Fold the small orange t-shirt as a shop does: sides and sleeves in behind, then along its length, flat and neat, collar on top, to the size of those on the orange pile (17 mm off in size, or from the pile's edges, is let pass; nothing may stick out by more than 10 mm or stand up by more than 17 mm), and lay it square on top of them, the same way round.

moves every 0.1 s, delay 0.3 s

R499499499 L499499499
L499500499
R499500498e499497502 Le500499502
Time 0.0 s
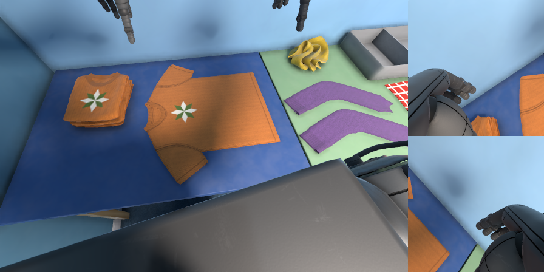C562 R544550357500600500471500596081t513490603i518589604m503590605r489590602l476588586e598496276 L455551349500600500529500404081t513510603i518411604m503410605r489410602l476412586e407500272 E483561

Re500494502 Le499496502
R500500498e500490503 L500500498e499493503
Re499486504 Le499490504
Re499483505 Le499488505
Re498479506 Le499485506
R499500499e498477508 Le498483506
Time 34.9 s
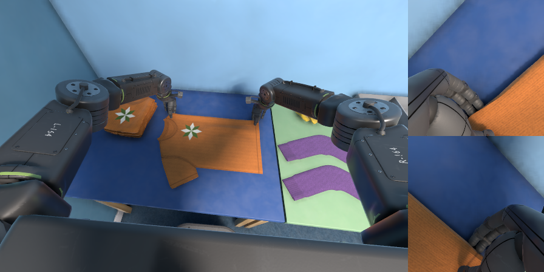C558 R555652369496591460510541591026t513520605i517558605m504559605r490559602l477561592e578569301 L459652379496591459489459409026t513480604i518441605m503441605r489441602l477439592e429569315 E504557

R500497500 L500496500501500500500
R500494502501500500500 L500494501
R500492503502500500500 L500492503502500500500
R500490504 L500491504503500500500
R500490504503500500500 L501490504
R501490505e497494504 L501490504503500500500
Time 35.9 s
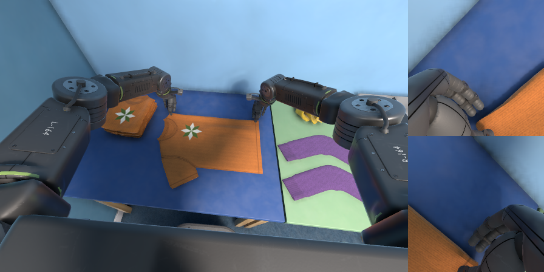C558 R555648371496592462510538592026t513520605i517558605m504559605r490559602l477561592e578567301 L459648382496593462489462408026t513480604i518441605m503441605r489441602l477439592e428566315 E504557

R500480495508500499500 L499480495508500499500e481481498
R500480495508500499500 L500480495508500499500e483484498
R499483495506500500500 L499483495507500499500e486485498
R499489497504500500500
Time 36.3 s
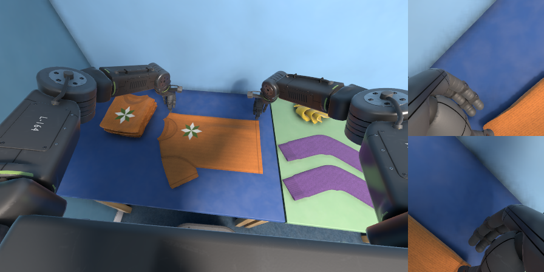C558 R555643372497595469511531594026t513520605i517558605m504559605r490559602l477561592e583561300 L459643382496595469489469406026t513480604i518441605m503441605r489441602l477439592e423559315 E504557

hold
L500498498
hold
hold
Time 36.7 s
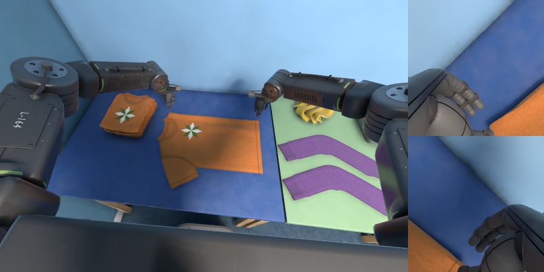C558 R555639371497597475511525596026t513520605i517558605m504558605r490559602l477561592e587558299 L459639382497597475489475404026t513480604i518441605m503441605r489441602l477439592e419555314 E504557

R499498492502500500500t500498500i500503500m500503500r500503500l500503500 L500499492501500500500t500504500i500497500m500497500r500497500l500496500
R499498485503500500500t500493500i500507500m500507500r500507500l500507500 L499499485503500499500t500507500i500493500m500494500r500493500l500493500
R498498478505500499500 L498499478504500499500m500494500
R497499474505500499500 L498498474505500499500
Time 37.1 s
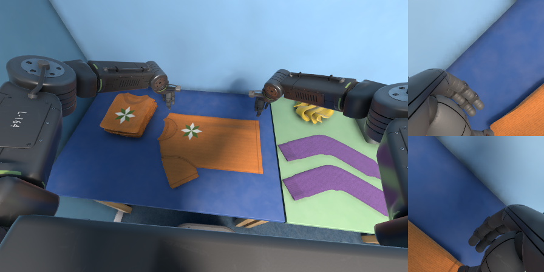C558 R555639371497597475511525596027t513519605i517559605m504559605r490560602l477561592e587558298 L459639381497597476489476404027t513480604i518441605m503440605r489440602l477439592e419555314 E504557

R496499471506500500500 L497499471505500500500
R496499469506500500500 L497499469506500500500
R497500467506500500500 L497499467506500499500
R496500465506500499500 L498499466506500499500e477496488
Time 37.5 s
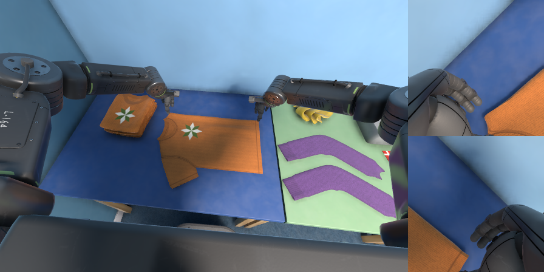C558 R554639364498598481511520597040t513513605i517565605m504565605r490566602l477568592e593556295 L458638375498598480489480403039t513486604i518435605m503434605r489434602l477433592e412552312 E504557

R496500464506500499500e517500486 L498499464506500499500e480498488
R495500464505500499500 L498500464506500499500
R495500463505500500500 L497500463506500499500
R495502462505500500500 L497502461505500499500
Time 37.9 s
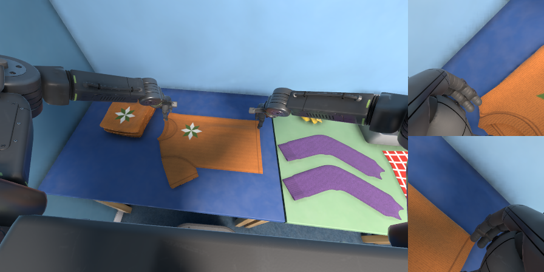C558 R553638355499599487511513599040t513513605i517565605m504565605r490566602l477568592e599556290 L458638365498599487489487402040t513487604i518434605m503434605r489434602l477433592e405550308 E504557

R495503460506500500500 L497504461505500499500
R495505460506500500500 L497506460505500499500
R495507462506500500500e510510486 L498507462505500499500e483512486
R496509464505500500500e508510489 L498509464505500499500e487510487
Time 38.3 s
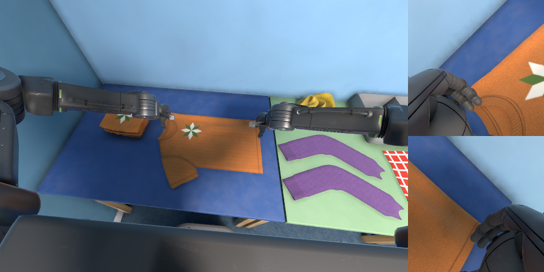C558 R551639344499600493511507599040t513513605i517565605m504565605r490566602l477568592e604557285 L457639354499600493488493401040t513487604i518434605m503434605r489434602l477433592e398552304 E504557

R496510468 L498510468504500499500
R497512472502500500500 L498512472
R497514478 L498514477502500500500
R498516482 L498516482
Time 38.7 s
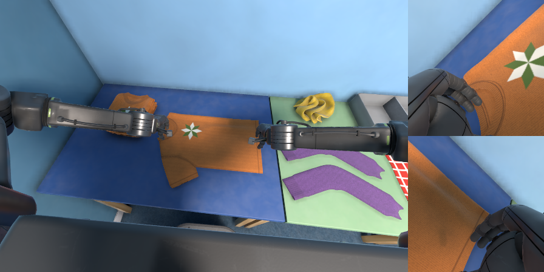C557 R550642333500600499512501599040t513513605i517565605m504565605r490566602l477568592e608560281 L456641344500600499488499401040t513487604i518434605m503434605r489434602l477433592e393556300 E504557

R498519486 L498518486
R499520489 L499520489
R499517492 L499517493
R500512495 L500512496
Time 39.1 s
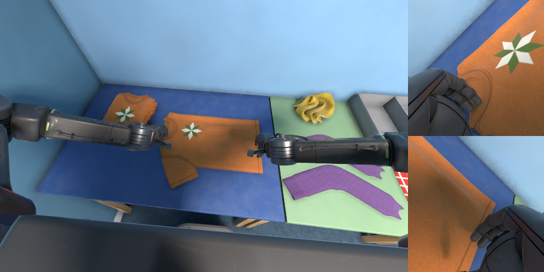C557 R549646327500600500511500599040t513513605i517565605m504565605r490566602l477568592e608564279 L455646338500600500488500401040t513487604i518434605m503434605r489434602l477433592e392560298 E504557

R500508497 L500508498
R500506499 L500506499
R500505499 L500505499
R500505499 L500505499
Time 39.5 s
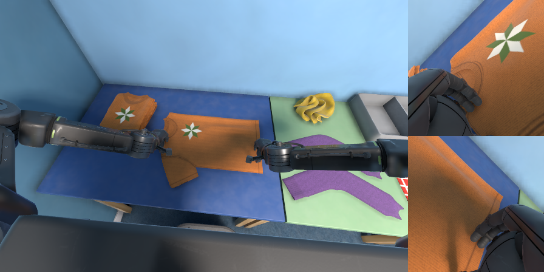C557 R549651325500600500511500599040t513513605i517565605m504565605r490566602l477568592e607567279 L455651336500600500488500401040t513487604i518434605m503434605r489434602l477433592e392563298 E504557

R500505499 L500505499
R500505499 L500505499
hold
L500502499
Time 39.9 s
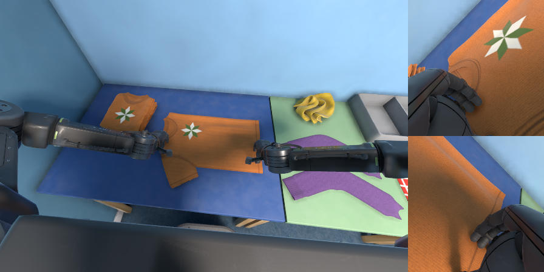C557 R549653325500600500511500599040t513513605i517565605m504565605r490566602l477568592e607568279 L455652336500600500489500401040t513487604i518434605m503434605r489434602l477433592e393564298 E504557

hold
hold
R500501501t500504499i500498500m500498500r500498500l500498500 L500501501t500497500i500503500m500503500r500503500l500502500
R500501502t500507500i500495500m500495500r500495500l500496500 L500501502t500495500i500505500m500505500r500506500l500504500
R500501503t500506500 L500501503l500504500
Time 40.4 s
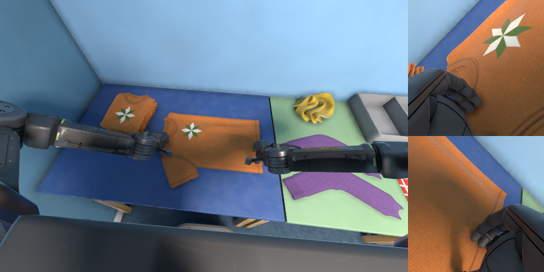C557 R549653326500600500511500599040t513513605i517565605m504565605r490566602l477568592e607569279 L455653337500600501489501401040t513487604i517434605m503434605r489434602l477433592e393565298 E504557

R500501504i500496500m500495500r500495500l500496500e497498505 L500501503t500496500i500505500m500505500r500506500l500504500e504497504
R501501504t500505500i500496500m500496500r500496500l500496500 L500501503t500496500i500505500m500505500r500506500l500504500
R501501504i500496500m500496500r500496500l500496500 L500501504i500505500r500506500l500505500
R501501504t500505500i500496501m500496501r500496500l500496500 L500501504t500496500i500506500m500505500r500506500l500505500
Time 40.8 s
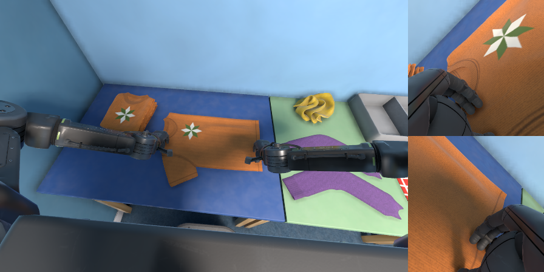C557 R549653327499600500511500599031t512517605i517561605m504561605r490561602l477563592e606568280 L455653338500600501488501401032t513483604i517439605m503439605r489440603l477437592e393564298 E504557

R501501504t500506499i500496500m500496500r500496500l500495500 L501501504t500496500i500506500m500505500r500506500l500505500
R501501504t500506500i500495500m500495500r500496500l500495500 L501501504t500496500i500506500m500504500r500506500l500505500
R501502504t500505500i500494500m500495500r500496500l500494500 L501501504t500495500i500506500m500505500r500506500l500505500
R501501504t500504500m500496500r500496500l500494500 L500502504t499495500i500506500m500505500r500506499l500505500
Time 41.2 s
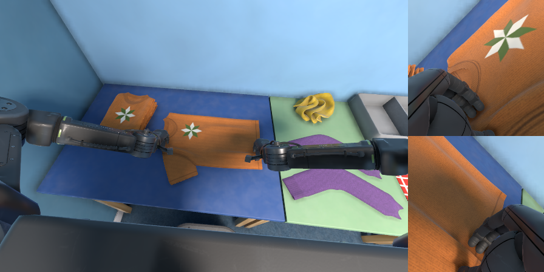C557 R549653328500600500511500599022t512521605i517556605m504556605r490556602l477558592e606568281 L455653339500600501488501401023t513480605i517444606m503445605r489448603l477443592e394564300 E504557

R501502505t500506500i500495500m500495500r500496500l500494500 L500502504t499495500i500507500m500505500r500506499l500505500
R501502505t500507500i500494500m500495500r500496500l500494500 L500502504t499494500i500507500m500505500r500506500l500506500
R501502505i500494500m500495500r500496500l500494500 L500502503t500494500i500507499m500505500r500505500l500506500
Rt500508499i500494500m500495500r500496500l500494500 L500502502t500493499i500508498m500505500r500505500l500506500
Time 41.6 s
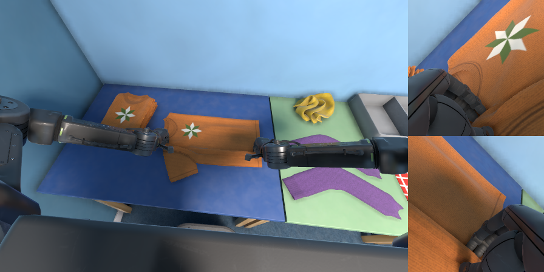C557 R549653329499600500511500599013t512525605i517550606m504550605r490551602l476551592e606568281 L456653340500600501489501401013t513476605i517451606m503450605r489455602l477449592e395564300 E504557

Rt500504499i500493499m500495500r500496500l501494500 Lt500493499i500507498m500505500l500506500
Ri500493498m500495500r500496500l501495500 L500502501t500493500m500505500l500505500
Rm500495500r500496500 Lt500497500i500505499m500505500
Rm500494500r500495500 Lt501489497m500503499
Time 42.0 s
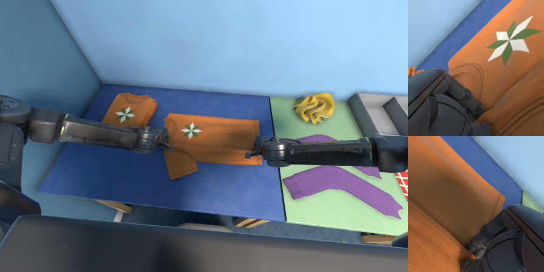C557 R549653331499600500511501599005t512527606i517544606m504545606r490546602l476543592e605568282 L456653342500600500488500401003t513472605i518457605m503456605r489461602l476457592e395564301 E504557

Rt502520494i499492497m500497498r500494500 Lt503473489i498513494m501507496
Rt504534485i498485493m500494495 Lt505460479i497519490m501511494
Rt506543475i498479488m501491493 Lt506456474i496521488m501512493
Ri497478488
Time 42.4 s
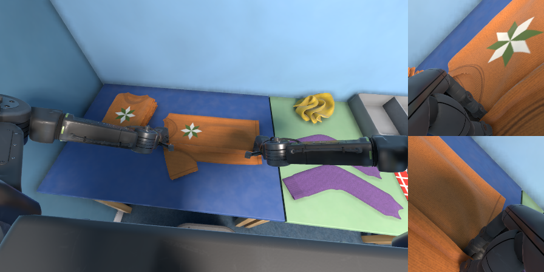C557 R549653331499600500511500599002t512527605i517541605m503540606r490541602l477540592e605567282 L456653342500600500488500401001t513472606i519460605m503458606r489462602l476460592e395563301 E504557

hold
L500502500
Lm500512493
R501501500m502490494 L500501500
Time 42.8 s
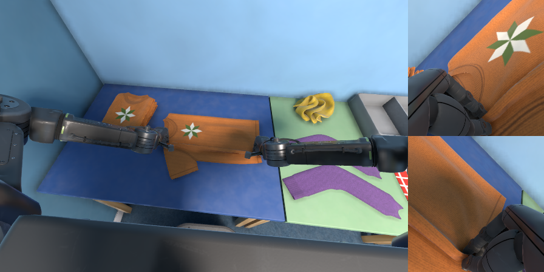C557 R549653331499600500511500599000t512531605i518541605m503541605r490538602l477540592e605568282 L456653342500600500488500401000t513471606i518458605m505459606r489462602l476460592e395563301 E504557

R501498500i496477487 L500498500
R501494500 L500494501
R501490501 L499491501
R500487501 L500487501
R500486501 L500486501
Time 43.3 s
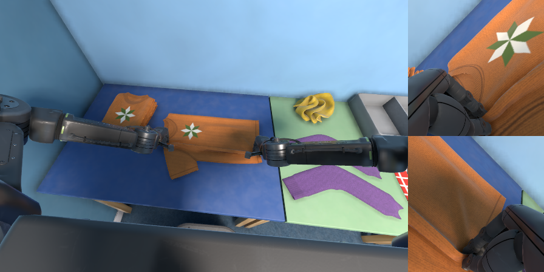C557 R550653331499600500511501599000t512531604i518541605m503541605r490538602l477540592e605567281 L456653341500600500488500401000t513471606i518458605m503459606r489462602l476460592e395563300 E504557

R500486502 L500486502
R501486504 L500486504
R501486505 L500486506
R501486507e500490503 L501486507
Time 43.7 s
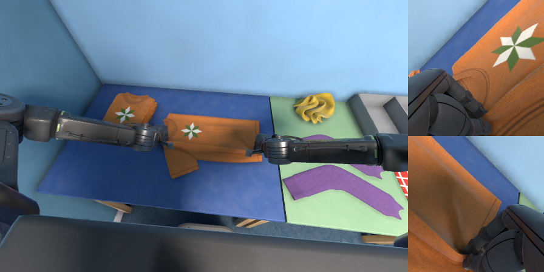C557 R550649331500600500511500599000t512531604i518541605m503541605r490538602l477540592e606565281 L456649342500600500488500401000t513470605i518458606m503459606r489462602l476460592e394561300 E504557

R501485508e499489504 L501486508
R501485510 L501485509
R501485511 L501485511
R502485512 L501485512e504489505
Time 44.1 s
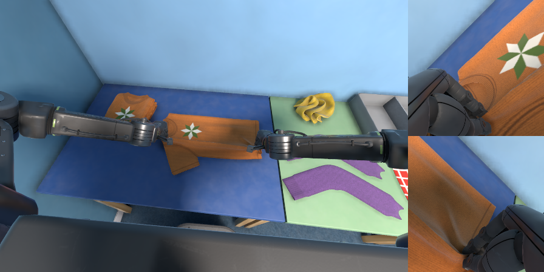C557 R550645333499600500511500599000t512531604i518541605m503541605r490538602l477540592e607563281 L456645344500600500489500401000t513470605i518458606m503459606r489462602l476460592e393559300 E504557

R502485513 L501485513e505487506
R502485514 L501485514e505487506
R502485514 L501484514e505489505
R502484514 L501484514
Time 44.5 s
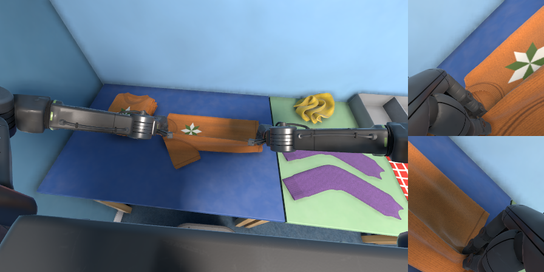C557 R550641337500600500511500599000t512531604i518541605m503541605r490538602l477540592e607560282 L456640348500600500488500401000t513470605i518458606m503459606r489462602l476460592e394555301 E504557

R502484513 L502484513
R501484513 L502484513
R501484513 L502484514
R502484514 L501484514
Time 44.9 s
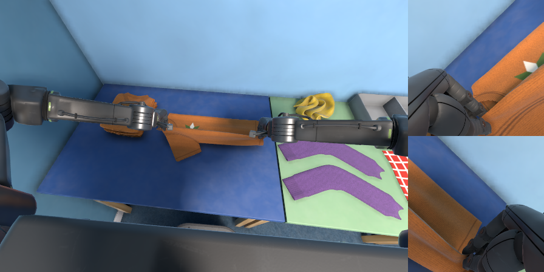C557 R551636341500600500512501599000t512531604i518541605m503541605r490538602l477540592e606557283 L457636352500600500489500401000t513470605i518458606m503459606r489462602l476460592e395552302 E504557

R502484514 L501484514
R502484514 L501484514
R501485514 L501484514
R502485514 L502484514
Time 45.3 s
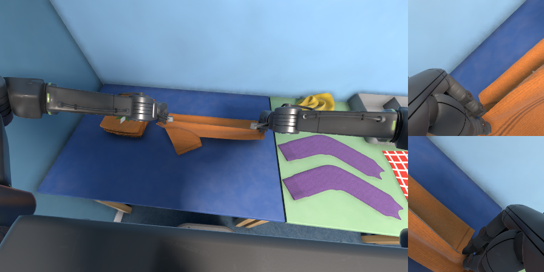C558 R552632346499600500511500599000t512531604i518541605m503541605r490538602l477540592e606555284 L457632357500600500488500401000t513470605i518458606m503459606r489462602l476460592e396550303 E504557

R502485515 L502485515
R502485514e495491506 L502485515
R502485514e495490506 L501485515
R502485514501500499500 L501485514
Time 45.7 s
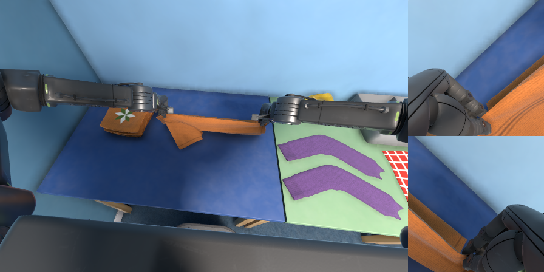C558 R552627350500600500511501599000t512531604i518541605m503541605r490538602l477540592e605552285 L458627361500600500489500401000t513470605i518458606m503459606r489462602l476460592e397547303 E504557

R502485514 L501486514e508489505
R502486514 L501486514
R501486514 L502486514
R502487514 L501486514
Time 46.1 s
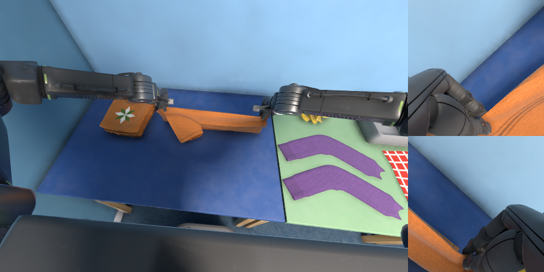C558 R553623355500600500512500599000t512531604i518541605m503541605r490538602l477540592e604549286 L458623366500600500488500401000t513470605i518458606m503459606r489462602l476460592e399544304 E504557

R501487513 L502487513
R502487513 L501487513
R501488512 L501488512
R502488512 L501488512
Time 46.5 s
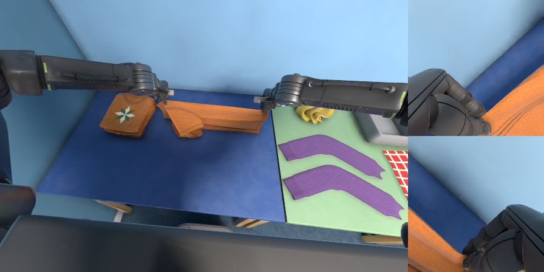C558 R553619360500600500512500599000t512531604i518541605m503541605r490538602l477540592e603547287 L459618371500600500488500401000t513470605i518458606m503459606r489462602l476460592e401541306 E504557

R501489512 L501489512
R502489512 L501489512
R501490511 L501490511
R501490511e493494506 L501490510
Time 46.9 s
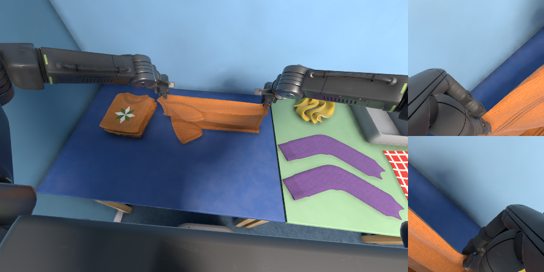C558 R554615364500600500512500599000t512531604i518541605m503541605r490538602l477540592e601546289 L459615375500600500488500401000t513470605i518458606m503459606r489462602l476460592e403540307 E504557

R501491510 L501491510
R501491509 L501491509
R502492508 L501492509
R501494506
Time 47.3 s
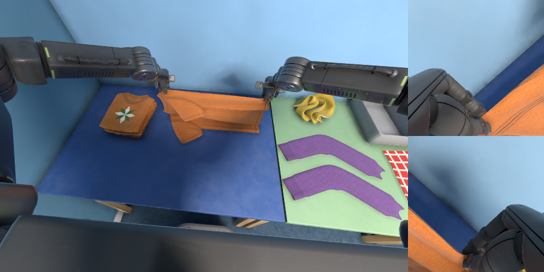C558 R554613367500600500512500599000t512531604i518541605m503541605r490538602l477540592e600544290 L459612378500600500489500401000t513470605i518458606m503459606r489462602l476460592e404539308 E504557

hold
hold
hold
hold
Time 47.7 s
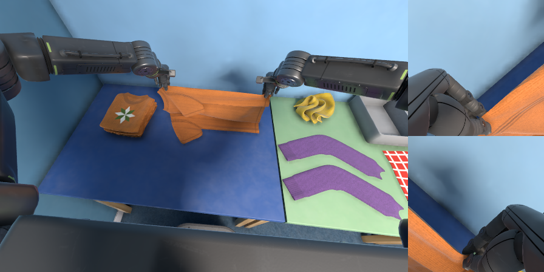C558 R554611370500600500512500599000t512531604i518541605m503541605r490538602l477540592e599544291 L460611381500600500488500401000t513470605i518458606m503459606r489462602l476460592e406539308 E504557

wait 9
R500502501 L500502502
R501504503 L500505504
R501507504 L500508505
R501508505 L500509505
R500509503 L501509504
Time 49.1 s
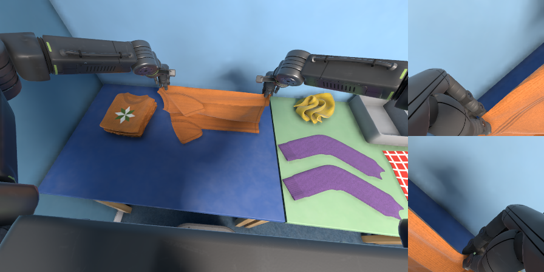C558 R554611370500600500512500599000t512531604i518541605m503541605r490538602l477540592e599544291 L460611381500600500488500401000t513470605i518458606m503459606r489462602l476460592e406539309 E504557

R500509502 L501508503
R500509501 L501508501
R500508499 L500508499
R500508497 L499508496
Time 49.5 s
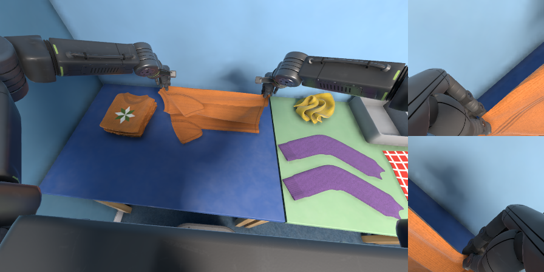C558 R555614372500600500511500599000t512531604i518541605m503541605r490538602l477540592e597546292 L460614383500600500489500401000t513470605i518458606m503459606r489462602l476460592e408541310 E504557

R499508494501500500500 L499508494501500500500e499502499
R499508490 L498508490e498501499
R499507487502500500500 L498507488502500500500
R499507485502500500500 L498507485502500500500
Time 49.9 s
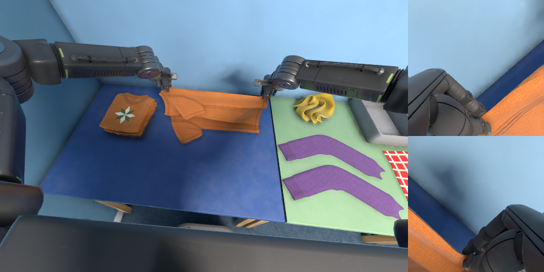C558 R555617372500600500512500599000t512531604i518541605m503541605r490538602l477540592e597547292 L460616383500600500488500401000t513470605i518458606m503459606r489462602l476460592e408542310 E504557

R499507484503500500500 L498507484503500500500
R499508484 L498508483
R498508484503500500500 L498508484503500499500
R498508484503500500500 L499509484503500499500
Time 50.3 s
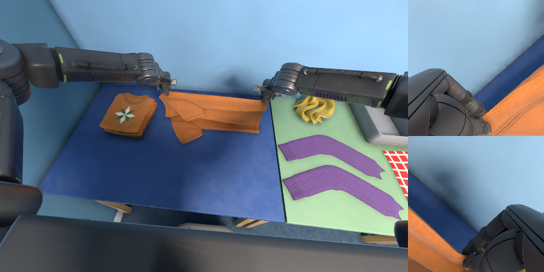C558 R554619369500600502512498599000t512531604i518541605m503541605r490538602l477540592e599549291 L460619380500600502488502401000t513470605i518458606m503459606r489462602l476460592e406543309 E504557

R498508485503500500500e504505496 L499509485503500499500
R498509485503500500500e504504496 L499509486503500500500
R499510486503500499500 L499509486503500500500
R499511486503500499500 L498510486503500500500
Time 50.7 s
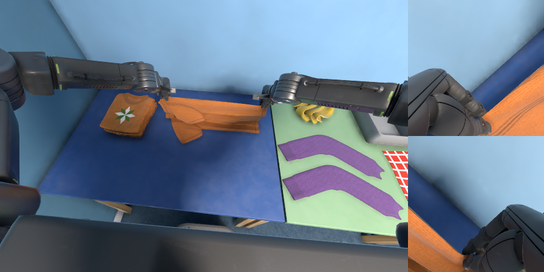C558 R554622364501600505511495599000t512531604i518541605m503541605r490538602l477540592e602551288 L459622375501600505488505401000t513470605i518458606m503459606r489462602l476460592e402545307 E504557

R499510486504500499500 L498510486504500499500
R499510486504500500500 L498511486504500499500
R499510485504500500500 L498511485504500500500
R499511485504500500500 L498511486504500500500
